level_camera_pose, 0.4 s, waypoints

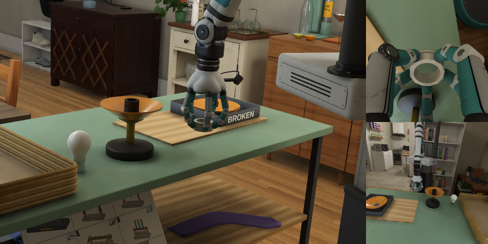R 87 469 1609, 0 100 0, -48 0 -88, 46, tips 0 -31 147, 29 -9 146, 19 25 146, -19 25 147, -30 -9 146. Camera 554, 2 28 96, 100 -7 0
R522617652500600500452500412046t500500500i500500500m500500500r500500500l500500500

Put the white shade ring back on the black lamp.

R508596649500600500510500400031t500516493i481506491m486482490r514481489l521506489
